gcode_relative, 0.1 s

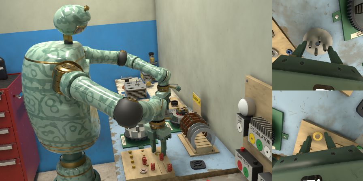R 393 -232 872, 0 2 -100, 60 -80 -1, 44. L 522 213 873, 0 0 -100, -57 -82 0, 72. Base. Camera 186 -1340 1519, 11 94 -31, 99 -14 -7

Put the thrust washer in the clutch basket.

T1 G91 G1 X-0.4 Y-0.1 Z0.4 A0.0 B0.0 C0.0 S28.0
